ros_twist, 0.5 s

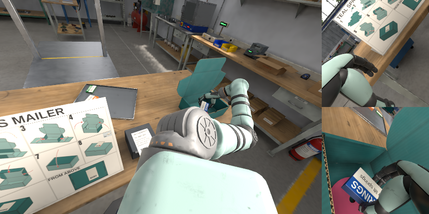R -109 -683 875, 1 0 -100, 98 -21 1, 40, tips 13 11 104, 18 64 105, 3 64 105. L 414 254 886, 11 -18 -98, -49 85 -21, 62, tips 12 -2 104, 17 -76 105, 4 -77 106. Base. Head -76 42. Camera 97 -82 1334, 7 -72 -69, -96 -24 16

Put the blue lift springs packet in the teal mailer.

right_twist: {linear: {x: -0.002, y: 0.000, z: -0.072}, angular: {x: 0.00, y: 0.01, z: -0.02}}
right_gripper: {position: 0.025}
right_thumb: {thumb_x: 0.000, thumb_y: 0.000, thumb_z: 0.000}
right_index: {index_x: 0.000, index_y: 0.000, index_z: 0.000}
right_middle: {middle_x: 0.000, middle_y: 0.000, middle_z: 0.000}
left_twist: {linear: {x: 0.000, y: -0.001, z: 0.000}, angular: {x: 0.00, y: 0.00, z: 0.00}}
left_gripper: {position: 0.061}
left_thumb: {thumb_x: 0.000, thumb_y: 0.000, thumb_z: 0.000}
left_index: {index_x: 0.000, index_y: 0.000, index_z: 0.000}
left_middle: {middle_x: 0.000, middle_y: 0.000, middle_z: 0.000}
cmd_vel: {linear: {x: 0.000, y: 0.000}, angular: {z: 0.000}}
head: {pan: 0.00, tilt: 0.00}
